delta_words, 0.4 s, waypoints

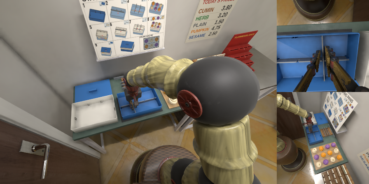R -29 710 381, 0 100 -1, -96 0 -28, 15. Base. Camera 768, 0 82 57, 100 0 0

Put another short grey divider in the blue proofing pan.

R left 8 up 52 away 35 tipaway 1 cw 18 B500500500
